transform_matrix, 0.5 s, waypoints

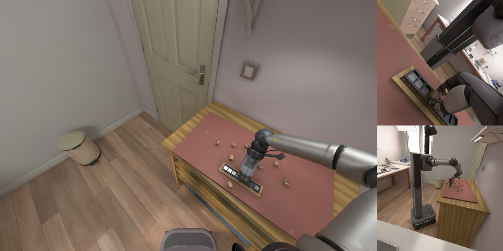R 349 -245 907, 0 0 -100, -79 61 0, 7, tips 13 26 104, 13 53 105, 6 37 54, -8 34 49. Base. Head 0 48. Camera 130 -3 1488, 67 0 -74, 0 -100 0
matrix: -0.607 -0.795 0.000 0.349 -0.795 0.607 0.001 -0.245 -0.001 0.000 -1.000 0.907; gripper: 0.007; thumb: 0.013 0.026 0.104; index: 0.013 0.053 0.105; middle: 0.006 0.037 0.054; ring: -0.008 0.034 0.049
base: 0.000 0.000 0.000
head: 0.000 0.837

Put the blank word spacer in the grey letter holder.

matrix: -0.607 -0.795 0.001 0.348 -0.795 0.607 0.001 -0.244 -0.001 0.000 -1.000 0.904; gripper: 0.000; thumb: 0.014 0.038 0.101; index: 0.015 0.040 0.101; middle: 0.006 0.038 0.053; ring: -0.008 0.035 0.048
